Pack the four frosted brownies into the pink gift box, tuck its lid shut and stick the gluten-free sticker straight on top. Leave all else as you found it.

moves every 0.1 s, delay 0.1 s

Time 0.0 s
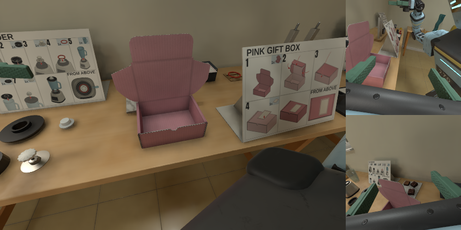C543 R547496344427515566568505574110e631550296 L444526291596516522522501402110e394576229 E467544

hold
R505512498499500498500 L500492500
R512531495496500494500 L500480500
R518542493495499493500 L501473500
R519545492495499492500 L501472500
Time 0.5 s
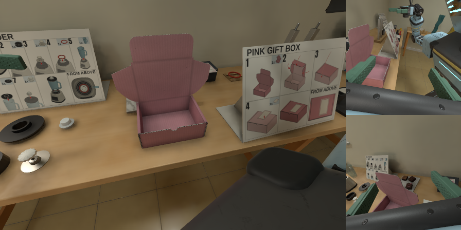C543 R549502343427520566568504573110e632554295 L444522291596516521522501402110e393573230 E467544

R519545492495500491500 L500479500
R518545492495500492500
R518546492494499492500e499531477 L500498500
R518546493494499491500
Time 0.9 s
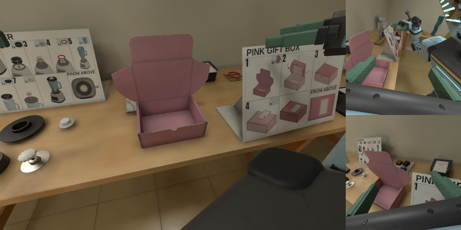C543 R558525338430534563567501574110e631570287 L444514291596516521521501402110e393567233 E467544

R514533494496499493500
R506514497498500497500
hold
hold
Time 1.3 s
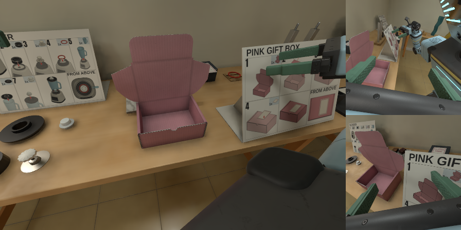C543 R563536336432542561567500574110e630579280 L444514291596516521522501402110e393567233 E467544

hold
R501497500 L500497500
R501491500e496495505 L500490499e496488496
R500482500e494489508 L500481499e495477492
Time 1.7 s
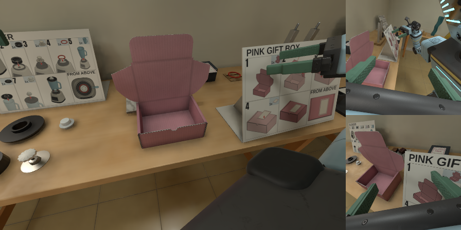C543 R563535336433542561567500574110e630579280 L444513291596516521521501402110e392567233 E467544

R500475499e495482508 L500475499501500500500e496471493
R500473499500500500500e497478508 L500474499e497470495
R500474500e497478508 L500475500e498471496
R500477501e497480506 L500476501e499473496
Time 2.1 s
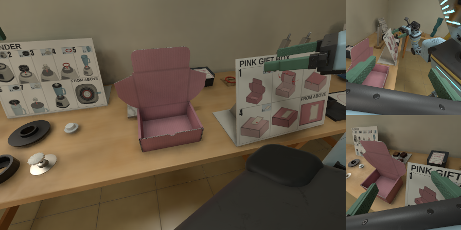C543 R562534338432542561567500574110e627581286 L442512292596516521521502402110e389565232 E467544

R500481501e496484503 L499482501e499477495
R500489501e495490500 L499490501e499484493
Re496498500 L499498501499500500500
R499501500
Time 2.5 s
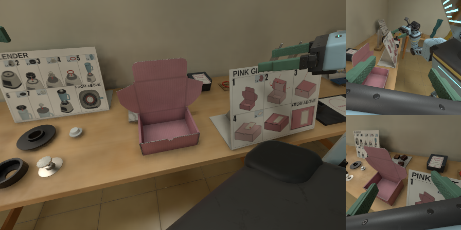C543 R560536341432542561567500575110e624583290 L441514295596516521521502402110e388564232 E467544

hold
hold
hold
B500501498
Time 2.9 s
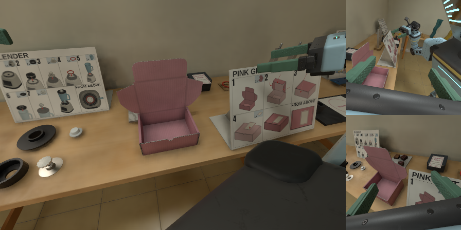C543 R560536341432542561567500574110e623583290 L441514295596516521521501402110e388563232 E467544

B501503492
B503508482
L499500500 B505513471
B506517461
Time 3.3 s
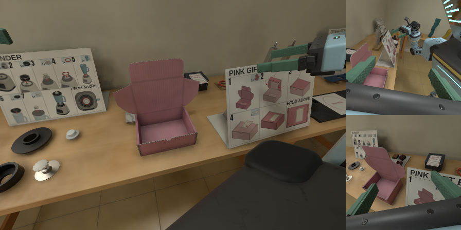C543 R560536341432542561567500574110e623583292 L441514295596516521521501402110e388563231 E467544

B508521452
B509524444
B510527437
B512530431
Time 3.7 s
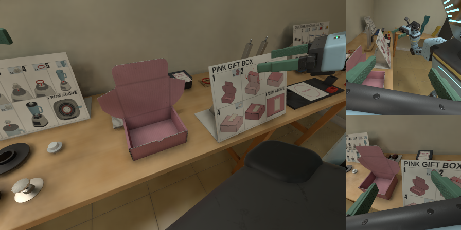C543 R560536341432542561567500575110e622583293 L441514295596516521521501402110e388563229 E467544

B513532427
B513533424
B514533422
B514533421
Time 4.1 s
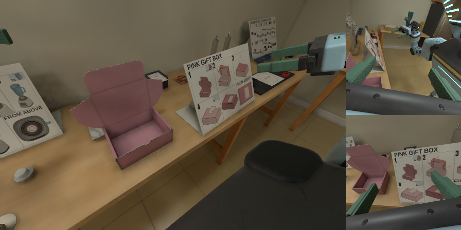C543 R560536341432542561567500575110e623583294 L441514295596516521521501402110e389563229 E467544

B513533422
B513532425
B512530430
B511527436
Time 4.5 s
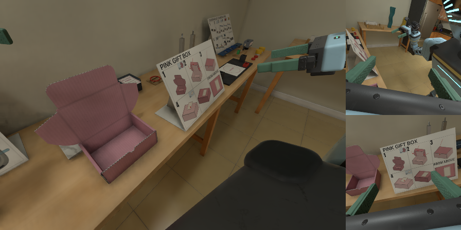C543 R560536341432542561567500575110e623583294 L441514295597516521521501402110e389563230 E467544

B509524443
B508521451
B507517460
B505513469
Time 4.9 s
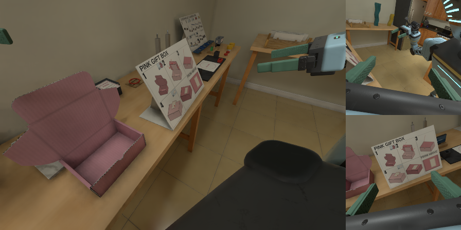C543 R560536341432542561567500575110e623583292 L441514295596516521521501402110e388563231 E467544

B503509479
B501505490
hold
hold
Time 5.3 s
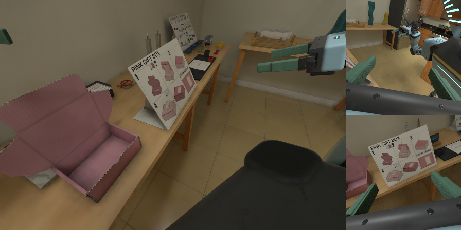C543 R560536341432542561567500574110e623583290 L441514295596516521521501402110e388563232 E467544

hold
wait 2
E504500
E524499
E555499
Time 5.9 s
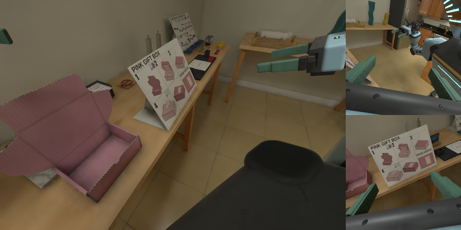C543 R560536341433542561567500574110e624583290 L441514295597516521521501402110e388563232 E467544

E587498
E604497
E601497
E577498
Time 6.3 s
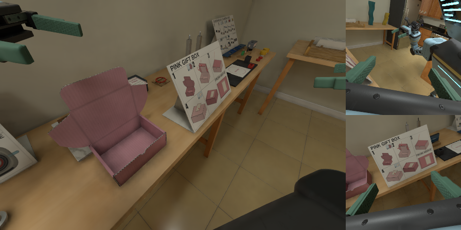C543 R590536317454542578586500551110e635583250 L463514310598516491491501400110e393563266 E485543

hold
hold
hold
hold
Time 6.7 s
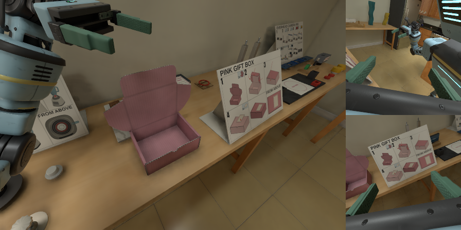C543 R610536290476542588596500527110e636583214 L485514316593516466465501406110e406563292 E500543

hold
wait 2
L519492505498494505500
L538485511495488510500
L547482512495486511500
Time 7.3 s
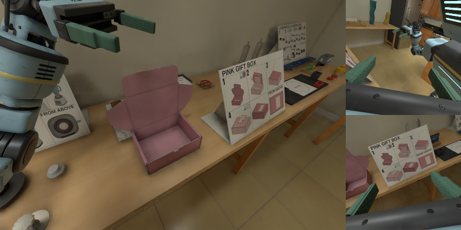C543 R610536290476542588597500526110e636583213 L488513317593518468468499405110e408561293 E500543

L547484512495486511485
L542492511495486512500
L536502510495486512472
L528514508496486512500
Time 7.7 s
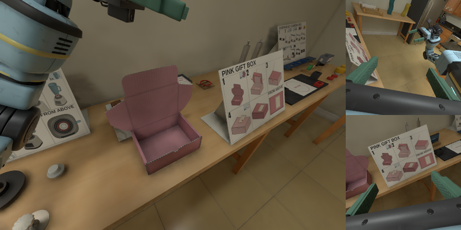C543 R610536290476542588597500526110e636583213 L508507322593533485488487402095e415546298 E500543

L521525505497486513486
L514537502498486514500
L507545500498486513487
L499551498499488512500
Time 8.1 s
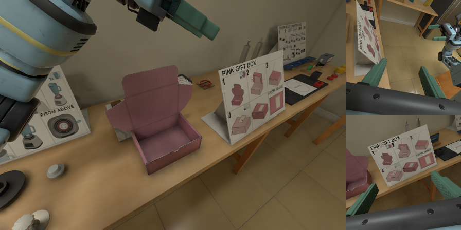C543 R610536290476542588597500526110e636583213 L518518324586551501512482402067e417541298 E500543

L492554494500490511489
L486553491501491510500
L482551488501493509490
L479549486501494507500
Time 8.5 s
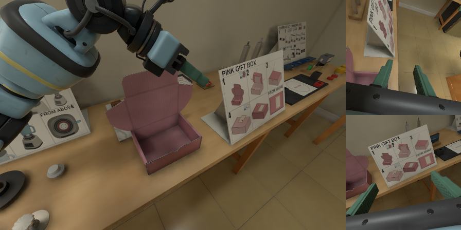C543 R610536290476542588597500526110e636583213 L515541321576564515530486406044e410546296 E500543

L477548486502495505496
L474547485502497505500
L473546484502497505500
L474546485502496505500
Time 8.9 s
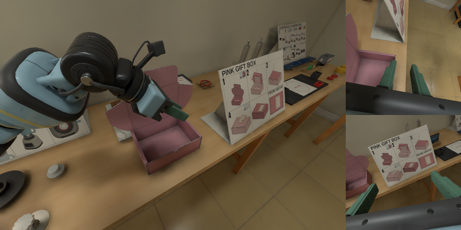C543 R610536290476542588597500526110e636583213 L505562315568570522538491408030e398555290 E500543

L476547486501496505500
L481548489501494507500
L486546493501492508500
L493528497501494505500
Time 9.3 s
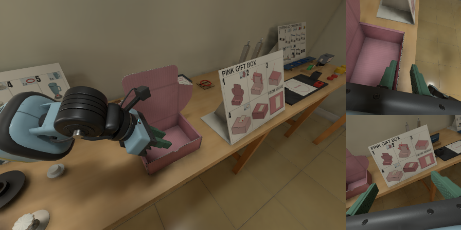C543 R610536290476542588597500526110e636583213 L495582309561574529545497411030e388565282 E500543

L497509499
hold
L500500500
L502502501
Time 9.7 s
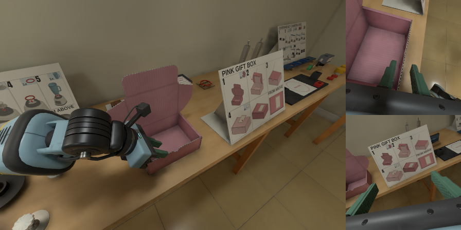C543 R610536290476542588597500526110e636583213 L493589308556576533550500414030e388567281 E500543

L511512505500501500500
L520522508500502500500
L522526510e519512508
L520525510500501500500
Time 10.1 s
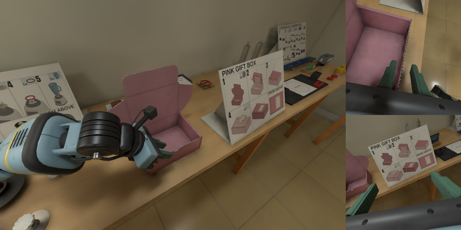C543 R610536290476542588597500526110e636583213 L497594310556576532549500413030e392571282 E500543

L518523507
L517520503
L513513497
L510505490
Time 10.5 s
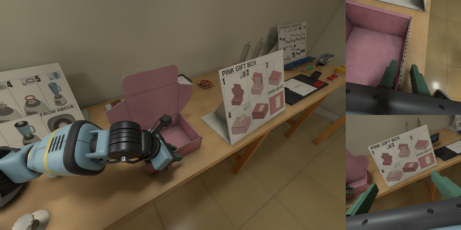C543 R610536290476542588597500526110e636583213 L506604313557576531548500412030e399576284 E500543

L508500486
L508500485
L508500486
L507500487
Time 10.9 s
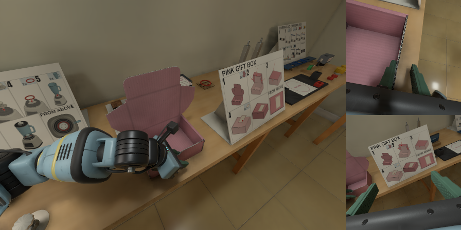C543 R610536290476542588597500526110e636583213 L510605308557576531548500412030e402578285 E500543

L500497494
L494495502
L494495504
hold
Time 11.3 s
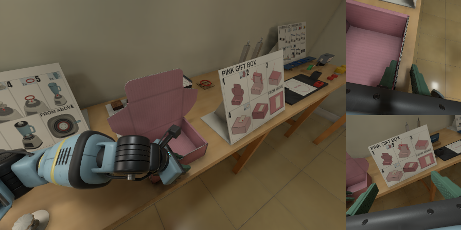C543 R610536290476542588597500526110e636583213 L510604305557576531548500412030e403579285 E500543

hold
hold
L493481497
L485461495e489475505
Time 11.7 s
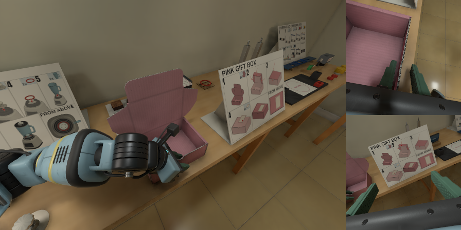C543 R610536290476542588597500526110e636583213 L509603306557576531548500412030e402578285 E500543

L481452495500499500500e486468506
L480452497499497500500
L479453500498496500500
L477453503498495500500
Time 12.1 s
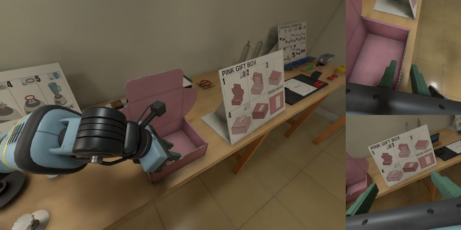C543 R610536290476542588597500526110e636583213 L501582304556576532551499414030e397567287 E500543

L475453505498494500500
L475454506498493500500
L474455508497492500500
L473457510497492500507e487472494
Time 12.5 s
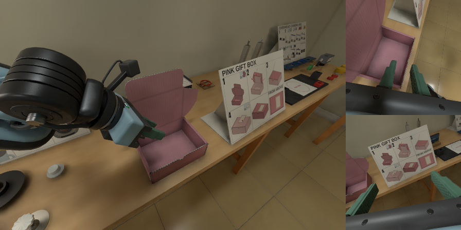C543 R610536290476542588597500526110e636583213 L490562306553577535559497419030e391554287 E500543

L470460513497491500500e487473492
L467463516496489500508
L463470520495486501500
L461477525495484502506
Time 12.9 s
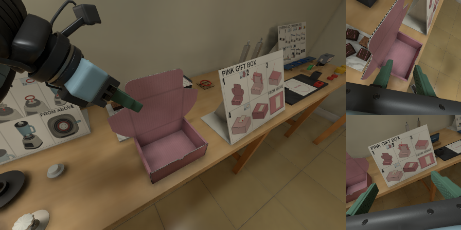C543 R610536290476542588597500526110e636583213 L476545313547580538570492429043e385544283 E500543

L462489528495484502500
L463500530494483503506
L467511532494483503500
L472521533495483504506
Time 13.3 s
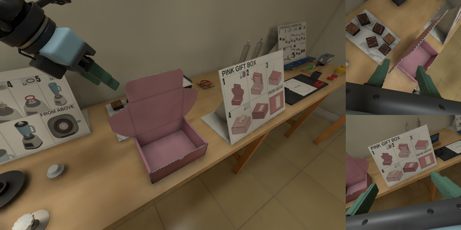C543 R610536290476542588597500526110e636583213 L461542324535584541584490447055e381539280 E500543

L478532532495484504500
L483539531496485504504
L489543529496486504500
L493545526497488504500
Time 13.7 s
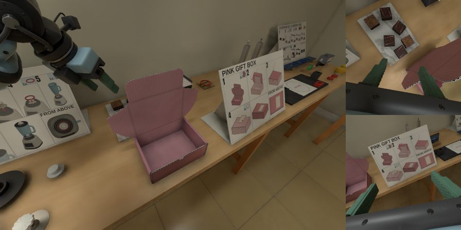C543 R610536290476542588597500526110e636583213 L451557339519589541596492472065e382543280 E500543

L497546524497489504500
L498547524497490503500e509514506
L498548523498490503500
L498547523498490503500
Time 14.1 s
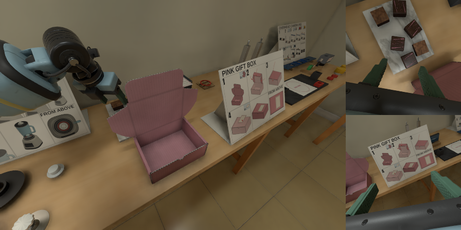C543 R610536290476542588597500526110e636583213 L449577350508592538599496489065e386550283 E500543

L499547522498492503500
L499544520499493502500
L500527512500496501500
L501509504
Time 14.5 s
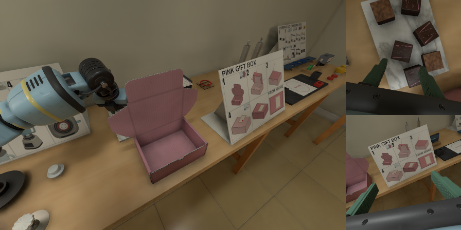C543 R610536290476542588597500526110e636583213 L448597359500594535600500501065e392557286 E500543

hold
hold
hold
hold
L497512508500501500500
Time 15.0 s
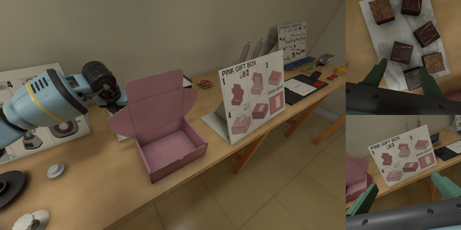C543 R610536290476542588597500526110e636583213 L449597359500593536600500501065e393559287 E500543

L494523515500503500500
L495526514
L498521511
L500519508
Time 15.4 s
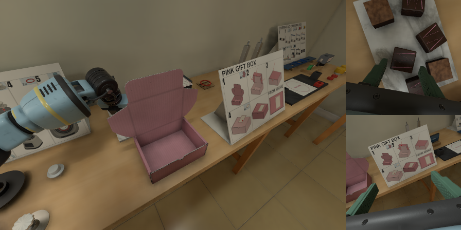C543 R610536290476542588597500526110e636583213 L447604363501593536600500498065e394561287 E500543

L500517507
L500511504
hold
hold
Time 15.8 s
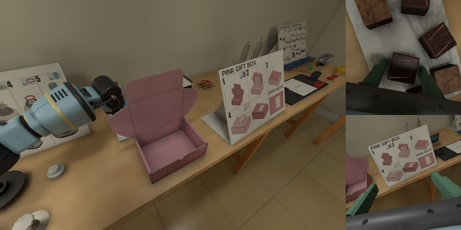C543 R610536290476542588597500526110e636583213 L447612367501593536600500498065e396564287 E500543

L500500500500500500480
hold
hold
hold
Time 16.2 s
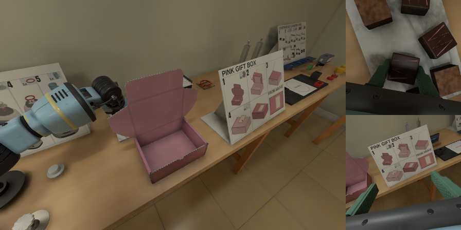C543 R610536290476542588597500526110e636583213 L447612367501593536600500498050e396564288 E500543

hold
hold
L500493500
L500484499500500500497
